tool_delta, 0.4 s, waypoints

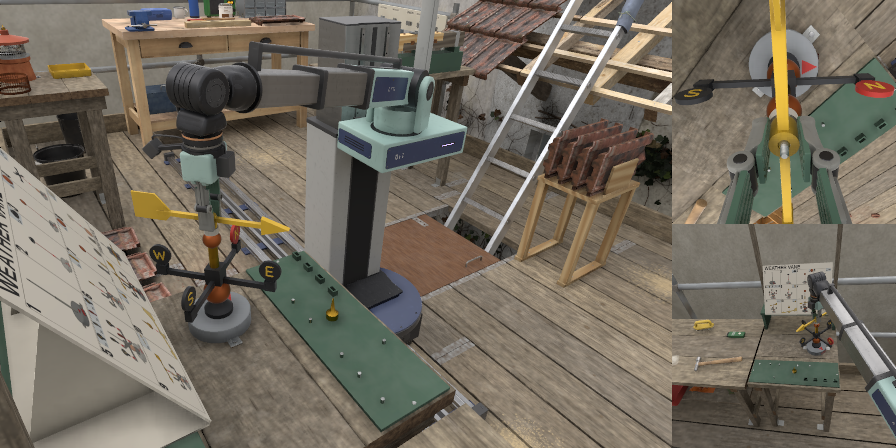R -201 422 719, 0 100 0, 18 0 98, 21. Base. Camera 1424, 3 51 86, 100 -5 0

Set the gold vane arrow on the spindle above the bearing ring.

R500500500500500500513
